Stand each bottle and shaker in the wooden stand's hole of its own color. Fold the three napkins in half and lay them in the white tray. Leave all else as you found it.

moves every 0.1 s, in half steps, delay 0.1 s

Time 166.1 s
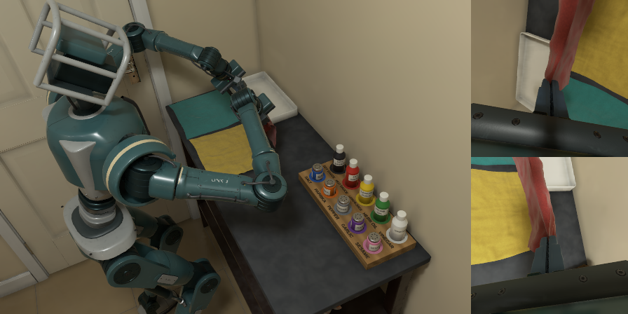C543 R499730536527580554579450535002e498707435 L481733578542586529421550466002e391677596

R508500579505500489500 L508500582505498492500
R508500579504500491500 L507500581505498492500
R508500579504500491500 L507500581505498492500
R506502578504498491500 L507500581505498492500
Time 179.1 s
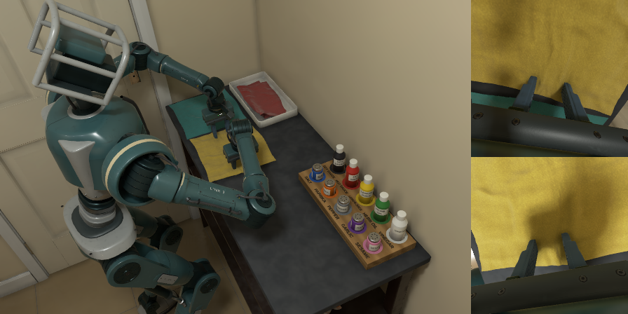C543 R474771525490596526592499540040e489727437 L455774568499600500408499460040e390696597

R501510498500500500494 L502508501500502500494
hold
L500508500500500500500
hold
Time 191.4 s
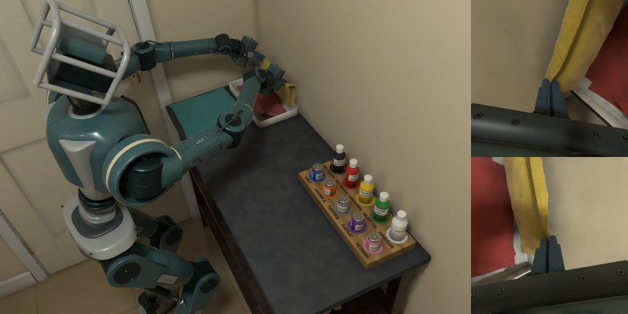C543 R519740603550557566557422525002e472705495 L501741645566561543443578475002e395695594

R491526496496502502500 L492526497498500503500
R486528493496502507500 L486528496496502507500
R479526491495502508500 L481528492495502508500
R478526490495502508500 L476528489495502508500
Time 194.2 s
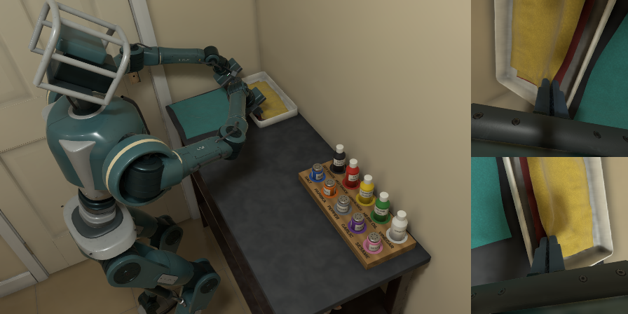C543 R494765592531583547580450535002e471714492 L476767634544587523420550466003e382699600

R500494500498500503507 L500492500499500504506
R497484498498500506500 L496484499498498506500
R495476497501498510504 L494474498499498509504
R492468495500498512500 L489468495500498512500
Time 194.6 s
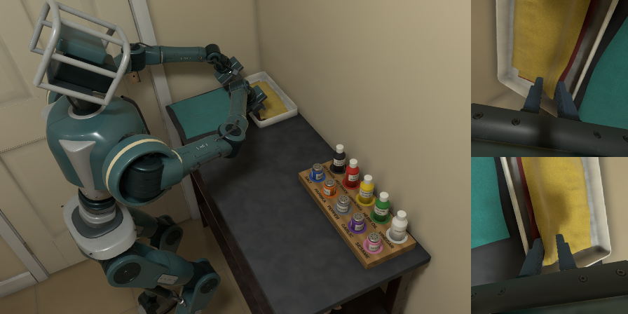C543 R495764592529584546581452535022e471713492 L476766634542588522419548465023e384698600

R486462493498498513506 L484464495498498513506
R482464491497498515500 L482464495497498515500
R482468491498498518504 L481468492498498518504
R484476492498498518500 L482478491498498518500
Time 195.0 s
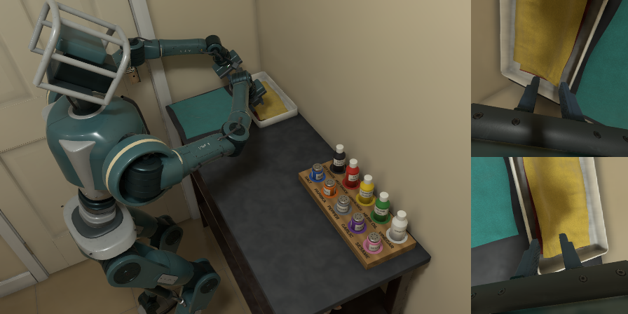C543 R491756591519587546585462537032e474710491 L473757634532592522415539463033e384693600

R486484493498500513500 L484484492498498513500
R491494496499500509500 L491492496499500509500
hold
hold
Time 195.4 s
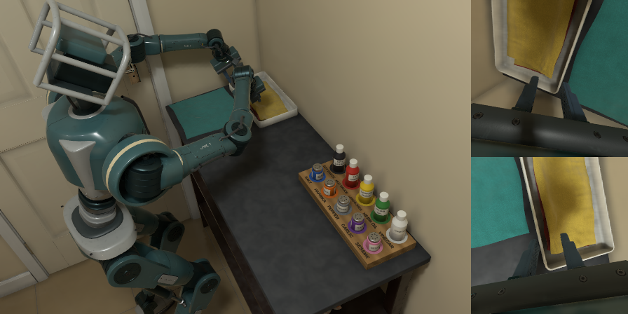C543 R488752589510589545588471538036e475709490 L470754632523595521412529462037e386690599

hold
B499499501
R500500500 B494495509
B484487523
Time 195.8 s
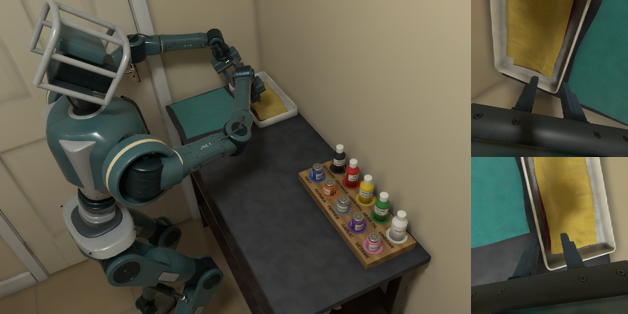C543 R488752589509589545588471538036e475709490 L469754632522595521412529462037e386690599

B476480534
B475479536
B481484527
B492493512
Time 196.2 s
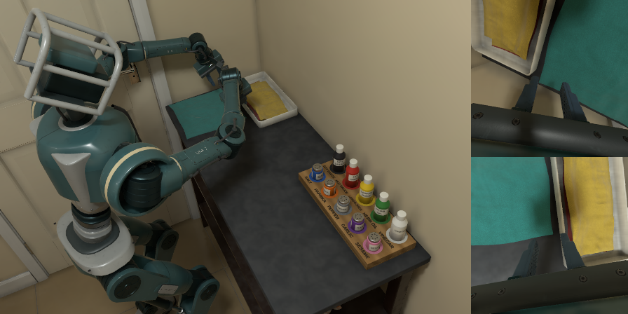C543 R473751587505589546584471547036e471709487 L451753628520595524416529454037e373690588

hold
hold
hold
hold
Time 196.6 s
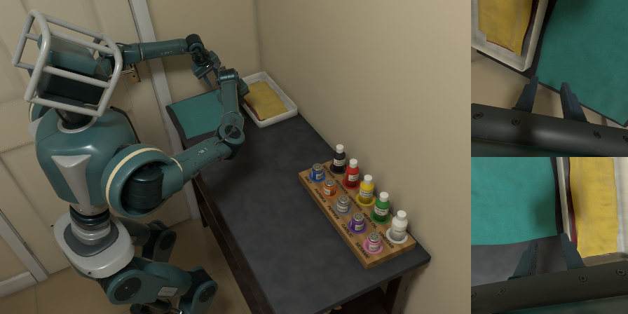C543 R473752587504589546583471547036e470709487 L449754628520595524417529453037e370690585

hold
hold
R492500502501502503500 L493500503501502503500
R482500505498504506504 L487502506498504506504
R471502507497504508500 L481504511496504509500
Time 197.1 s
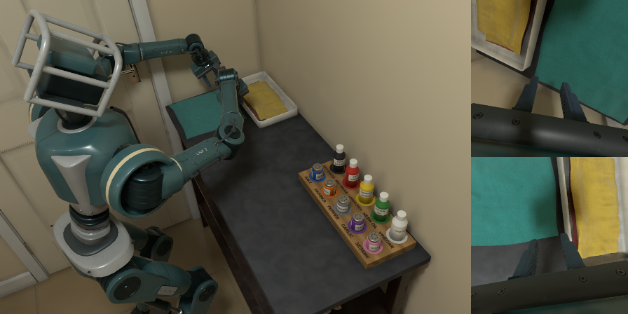C543 R471752587503589546584473547036e470709487 L448754628519595523416528454037e370690586

R464506507498506511504 L475508512497506512504
R457512508497508515500 L469514511497508515500
R450514508496510517500 L463518512496508517500
R449518505496508517500 L461522508495506518500
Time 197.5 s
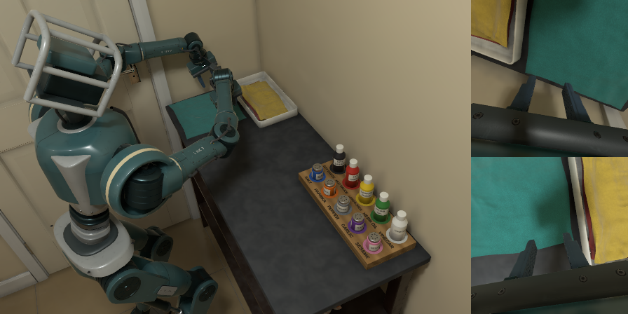C543 R463754589497590544589482543044e466709489 L442756630510597520411518457044e371690585

R455522499496506514500 L463526502496506517500
R461524494497502512500 L469528496496504514500
R465526491498500511503 L471530493495500511500
R472528491496500509500 L477532492497500508500
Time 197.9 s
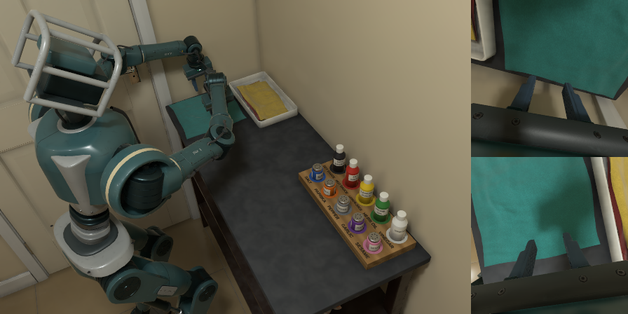C543 R453759588489590541591493540044e463712491 L434762631499599516408506460044e371692585

R478530490496500507500 L479530491497500508500
R482528491498500506500 L483528493
R487524494499500504500 L486524493498500503500
R493518496499500502500 L489518495
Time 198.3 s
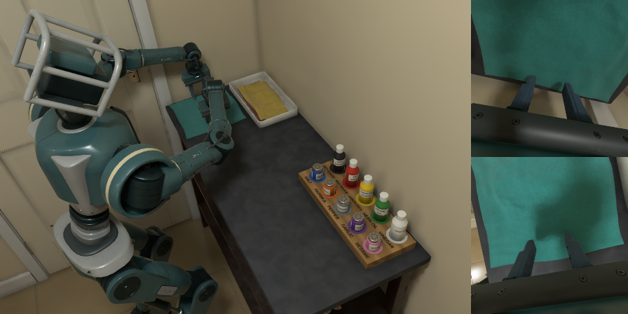C543 R448765586484590540592498540047e461716490 L430768629494599515408501460044e370695585

R493512496 L494512498499500502500
R497508498 L497506498
hold
hold
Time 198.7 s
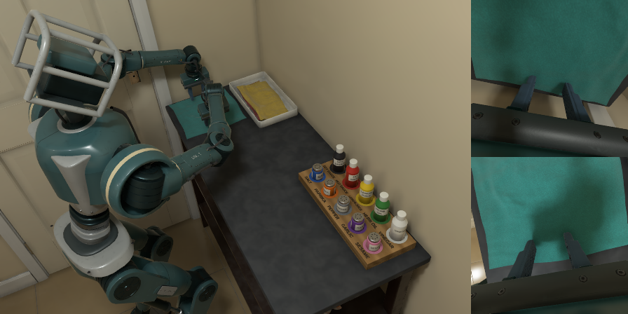C543 R447767586484591539592499540047e461718489 L429770628493599514408499460044e369696585

hold
R506502502 L505502503
R511504505 L507506504
R511508505 L508508503
R507508504 L506510502
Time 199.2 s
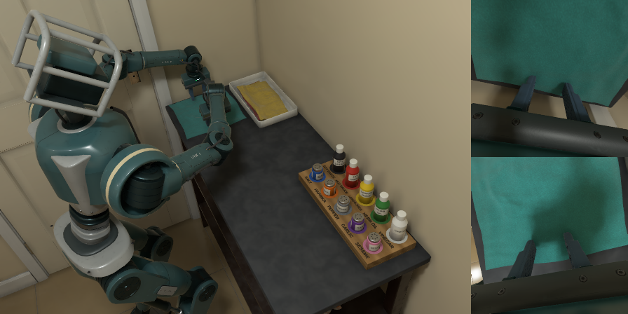C543 R449768587484591539592499540047e460717490 L429771629493599514408499460044e370696585

R504510501 L504510501
R503510499 L502510501
R503512499 L500510500
R500508500 L500508500
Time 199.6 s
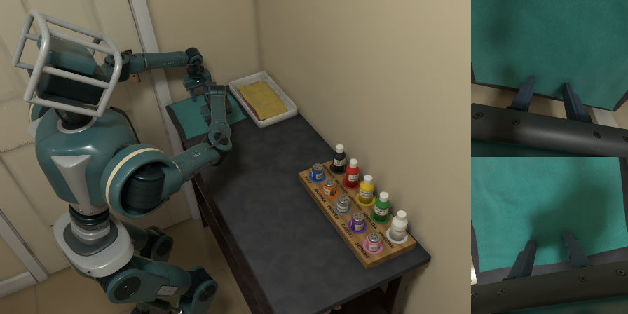C543 R450770587484591539592499540047e460718490 L430773629493599514408500460044e372698584

R500510500499500502497 L500506500
R500512500499500502496 L500506500
R500512500498500499490
hold
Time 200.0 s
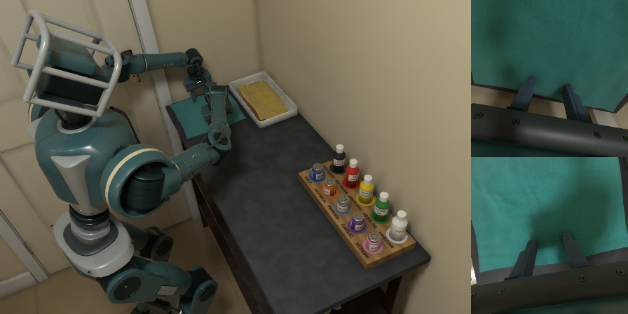C543 R450770587483590539592499540043e459718490 L430774629493599514408500460044e372698584

R502512501500502500509
hold
hold
hold
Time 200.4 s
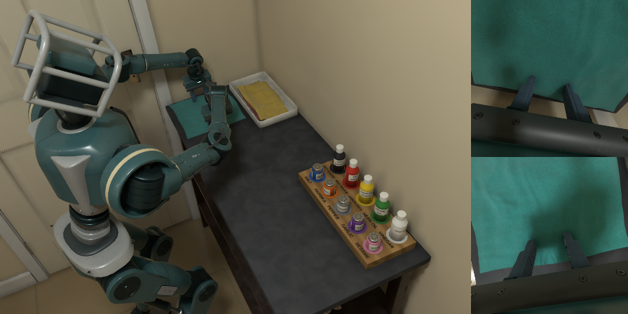C543 R450770587484590540592499540045e459718490 L430774629493599514408500460044e372698584

hold
R498510499 L502506501
R498508499497500501492 L500508500500500500494
hold
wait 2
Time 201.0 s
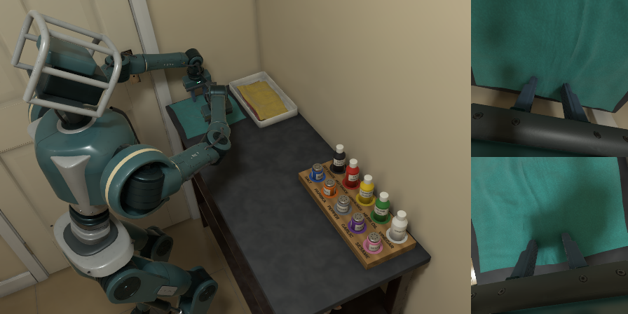C543 R450770587484591539592499540038e459717491 L430774629493599514408499460039e372698584

R500508500500500500496 L502508501500500500494
hold
hold
R500508500498500499494 L502508501500500500495
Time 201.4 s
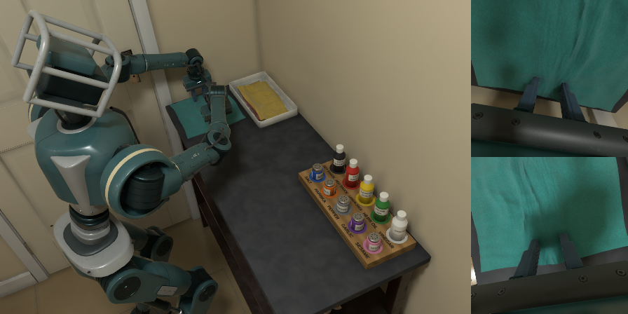C543 R450770587484590540592499540034e459718490 L430774629493599514408499460033e373699584

hold
hold
R503508499499500502495 L500508500500500500495
hold
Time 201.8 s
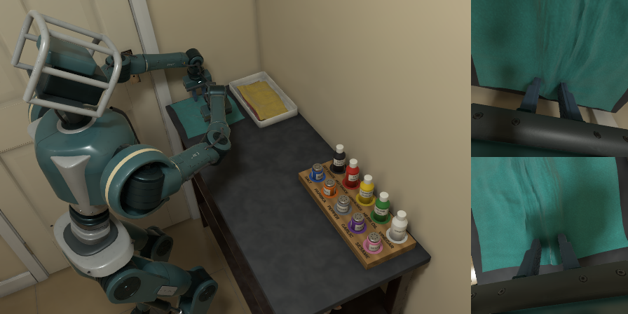C543 R449770587484591539592499540029e459717491 L430774629493599514408499460029e373699583

hold
R503508499498502499494 L499508502500500500494
hold
hold
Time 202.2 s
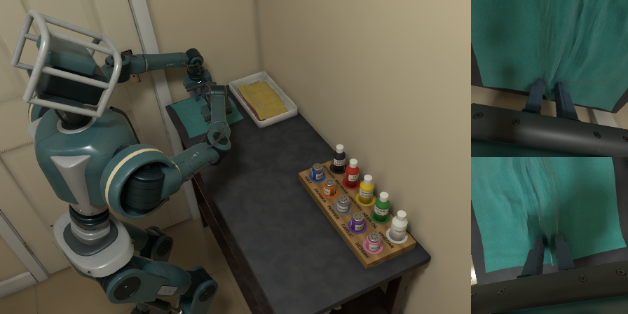C543 R450770587484590539592499540018e459717491 L430774629493599514408499460019e373699584

R501508498500500500495 L500508500500500500495
hold
hold
R503508499497500501495 L499508502500500500495
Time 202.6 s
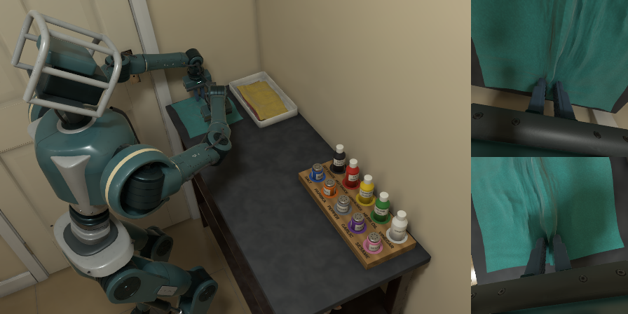C543 R449770587484590540592499540014e459718490 L430774629493599514408500460014e372698584

hold
hold
hold
R501508498498500499497 L500508500500500500497
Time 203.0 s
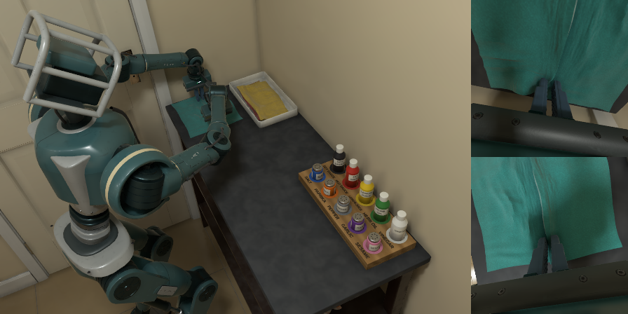C543 R450770587483590539592499540008e459717491 L430774629494599514408500460009e372698584

hold
R498508499499500502505 L497508501499500502503
hold
R498508499498502499495 L499508502500500500495
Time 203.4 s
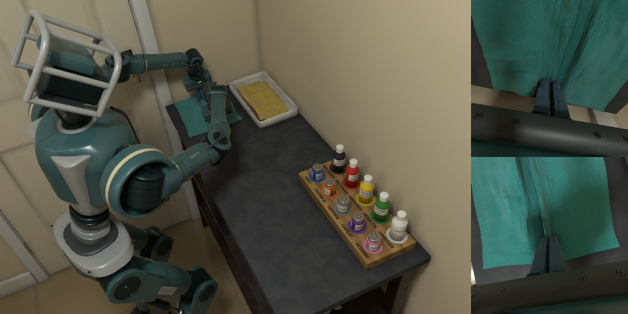C543 R450770587484590539592499540004e459717491 L431774629494599514408500460005e373698584

hold
hold
hold
R498508499499498502500
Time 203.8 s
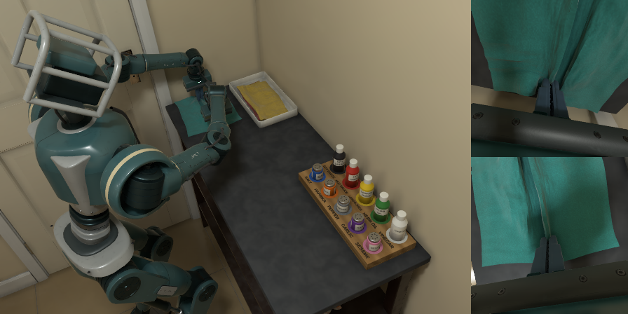C543 R450770587485591540592498539002e459717490 L431774629494599514408500460002e372698584

hold
hold
R498500499 L499500502
R498494499 L499490502
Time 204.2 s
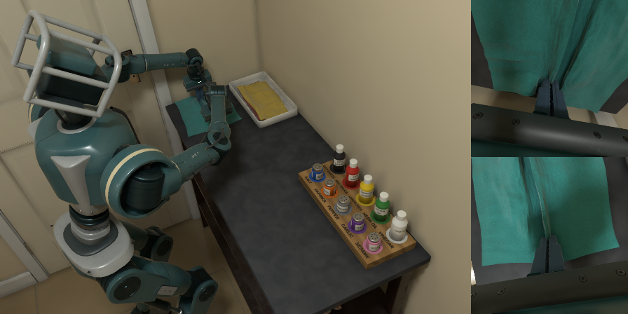C543 R450770587484590540591499540002e459717490 L431774629494599514408500460002e372698584

R500482500 L499476502
R499472497499500502500 L502464501
R499464497 L502456501
R502458501 L502452501
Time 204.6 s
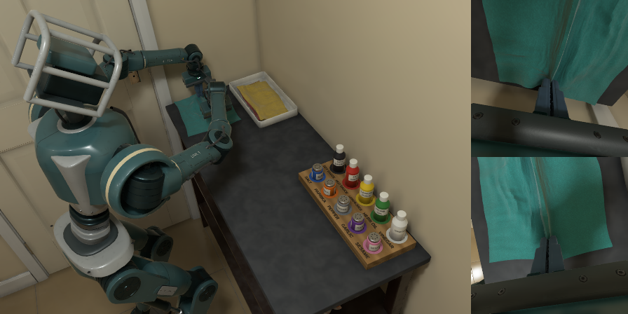C543 R449766587483591539592500540002e460716490 L431768629494599514408500460002e371696584

R502452501501500498500 L503448499502500497500
R503448499502500494500 L502446497502500494500
R504446498503500492500 L502444497503500492500
R505446496504500491500e515486495 L505446496504500491500
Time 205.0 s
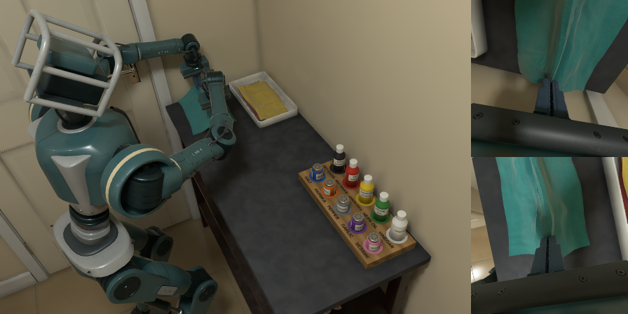C543 R450754587486591540591497540002e463712490 L431756629497599515408503460002e368690586

R507446497505500489500 L505450496504500491500
R509450497505500489500 L508450496504500491500
R514456497504500491500 L513454494505500489500
R518460495504500491500 L516460494505500489500
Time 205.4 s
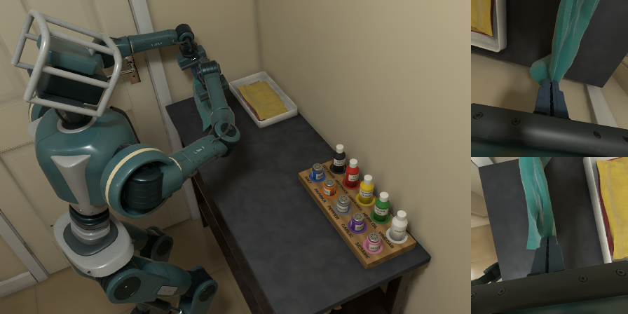C543 R452743586493590543591488540002e467708489 L433745628504598519409512460002e362685588

R518464495505500489500 L519466493505500489500
R519468493505500489500 L519470493504500491500
R518474495504500491500 L518474495504500491500
R517478497504500491500 L518476495504500491500
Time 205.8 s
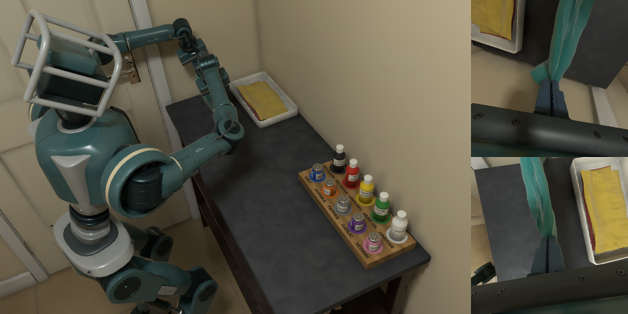C543 R455735584500589546590480539002e470705488 L437737626512597522410520461002e360682588

R515482495503500492500 L515480495504500493500
R512484496502500494500 L512484496503500495500
R511488498502500494500 L510490495502500494500
R508492498 L507492497
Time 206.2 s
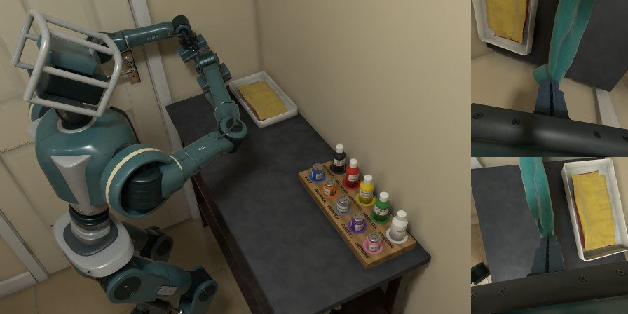C543 R458732583504588548589475539002e473703487 L440734625517596524411525461002e359681588

R504496498501500498500 L503496499501500498500
L503498499
hold
hold
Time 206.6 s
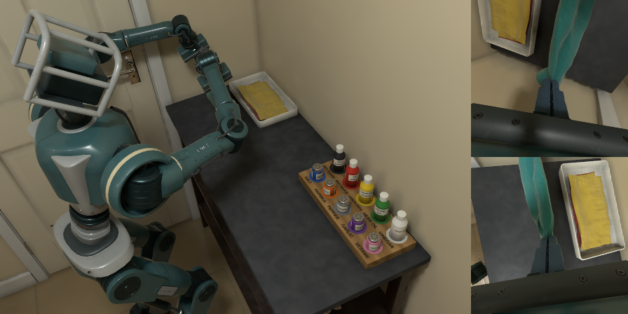C543 R459730583506587548588473539002e473702486 L441732625518595525412527461002e359680588

hold
hold
hold
B502501498
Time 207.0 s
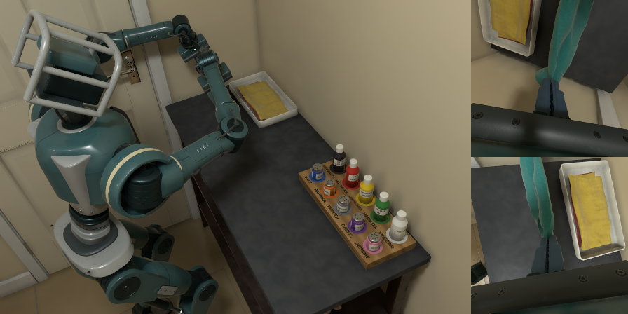C543 R459731583506587548588473539002e473702486 L441732625518595525412527461002e359680588

B509507488
B518514474
B525519465
B524519467
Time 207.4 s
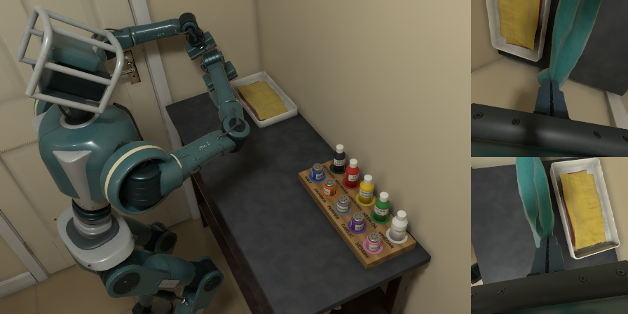C543 R467730585509587548590472534002e475702487 L450732628520595524410527466002e365680593

B516513477
hold
hold
hold
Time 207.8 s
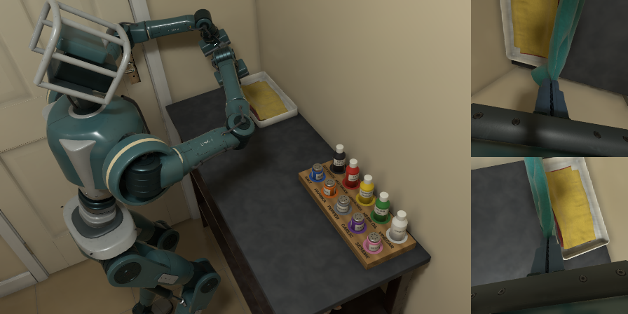C543 R475731587511587547592473529002e478702489 L461733631521595523408527471002e376680603

hold
hold
hold
hold
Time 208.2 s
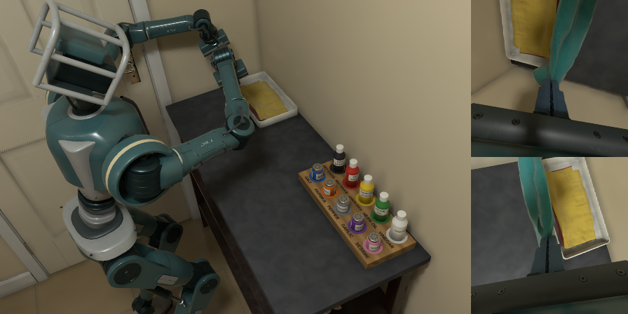C543 R474731587511587548592473529002e478702489 L461732631521595523408527471002e375680602

hold
hold
hold
hold
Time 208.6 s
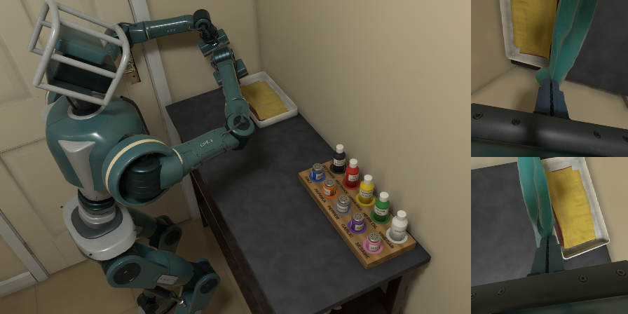C543 R474731587511587548592473529002e478702489 L461732631521595523408527471002e375680602

hold
hold
hold
hold
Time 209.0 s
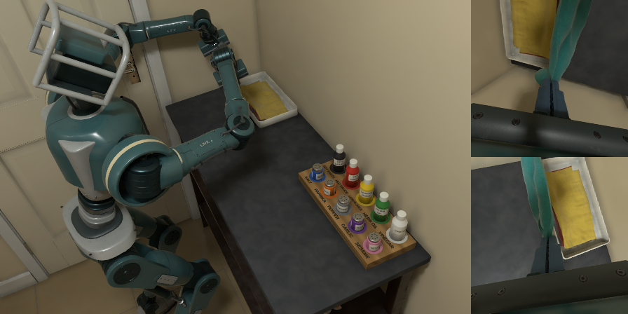C543 R474731587511587548592473529002e478702489 L461732631521595523408527471002e375680602

hold
hold
hold
hold
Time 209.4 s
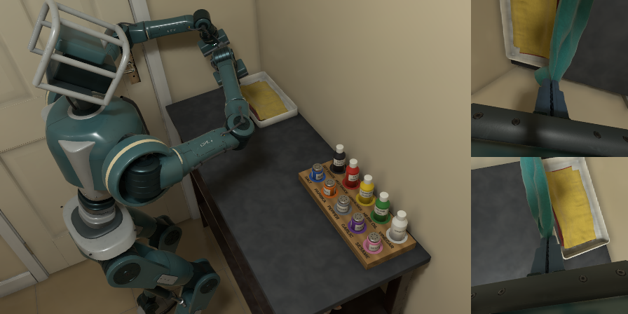C543 R474731587511587548592473529002e478702489 L461732631521595523408527471002e375680602

hold
hold
hold
hold
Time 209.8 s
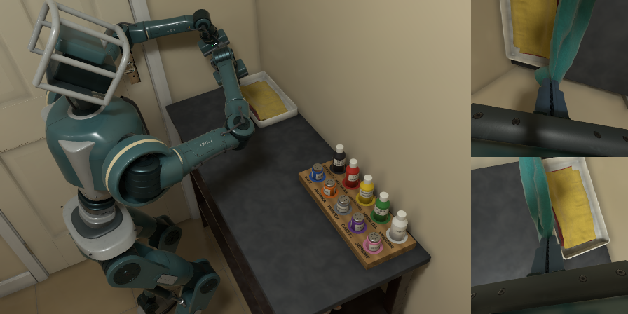C543 R474731587511587548592473529002e478702489 L461732631521595523408527471002e375680602

hold
hold
hold
hold
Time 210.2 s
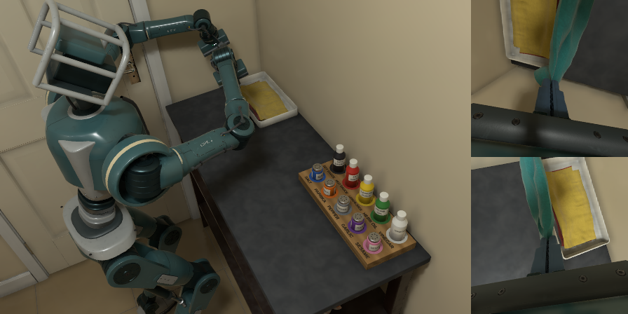C543 R474731587511587548592473529002e478702489 L461732631521595523408527471002e375680602

hold
hold
hold
hold
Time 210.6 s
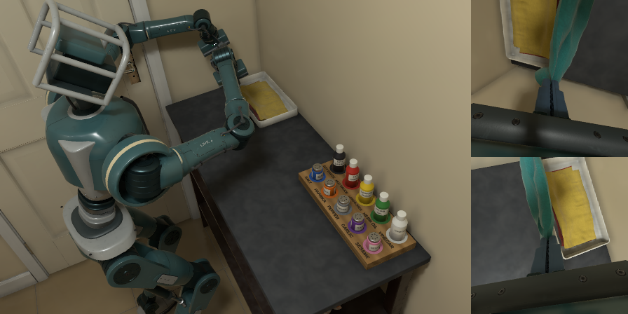C543 R474731587511587548592473529002e478702489 L461732631521595523408527471002e375680602

hold
hold
R504496501501498496500 L503496499502498497500
R512494500502496494500 L506494499502496494500
R519490500504494491500 L508490498502494489500
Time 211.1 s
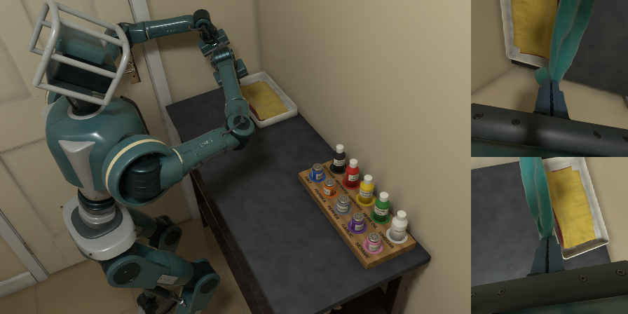C543 R475730587512587548591472530002e478702489 L461732631522595524409528471002e375680603

R525488502503494488500 L511488498503492488500
R530488505504492486500 L517486499505492484500
R538488508507492483500 L522486503505492482500
R544490510506492480500 L528490504505494482500
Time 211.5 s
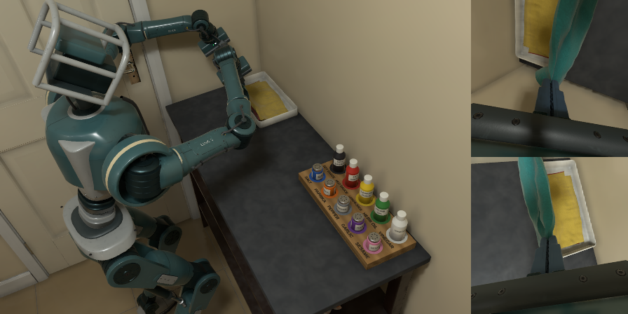C543 R480728588516585551587463533002e480700487 L464730630529592527413537467002e373680603

R544492512506494480500 L531492508508496481500
R547496516507498483500 L539496514508498481500
R552498520508500484500 L545498520508500481500
R551500521508500484500 L548500522508500484500
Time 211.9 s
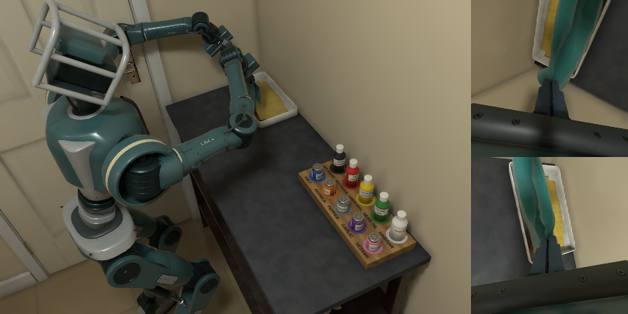C543 R490726590526579555579450535002e481699487 L471728632541585533421551466002e374681603

R548502522507500483500 L548500522507500486500
R543502521505500484500 L548502522506500487500
R541502517506500487500 L545502520506500487500
R538502515505500489500 L541500517506500487500
